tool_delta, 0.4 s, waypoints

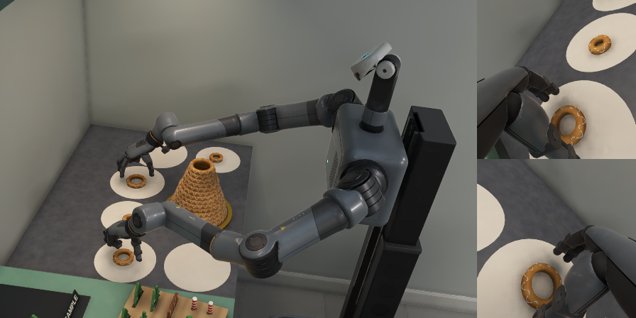R -239 1187 1573, 0 100 0, -100 0 -9, 87, tips 17 -5 123, 28 98 125, 6 99 124, -13 40 67. L -216 1190 1194, 0 100 -1, 82 -1 -57, 93, tips 17 8 123, 29 -101 125, 6 -102 124, -13 -40 66. Base. Camera 1233, 6 57 82, 99 -11 0

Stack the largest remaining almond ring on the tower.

R501501531500500500499t500500500i500500500m500500500r500500500 L500500499500500500499t500500500i500500500m500500500r500500500 B500500500
